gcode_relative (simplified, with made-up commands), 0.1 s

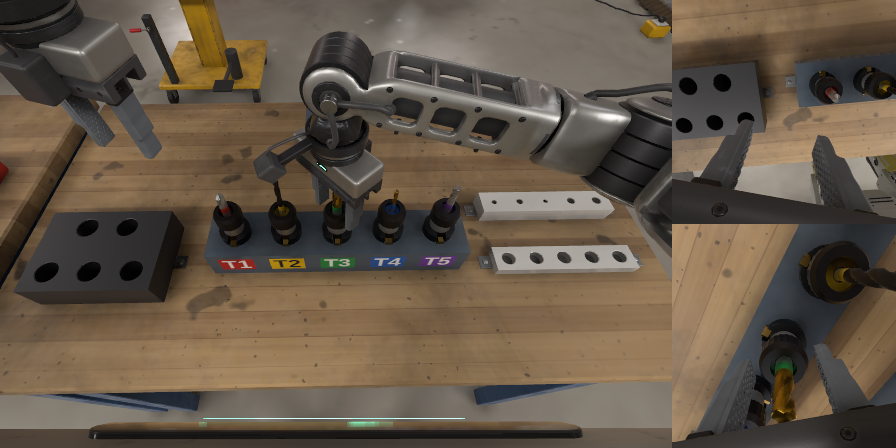R 391 -2 129, 0 0 -100, 73 68 0, 53. L 387 234 267, 0 -1 -100, -30 -95 0, 53. Base. Head 0 57. Camera 110 0 523, 54 0 -84, 0 -100 0

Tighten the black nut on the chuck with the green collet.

T1 G91 G1 X0.0 Y-1.1 Z14.0 A0.0 B0.0 C0.5 S53.2
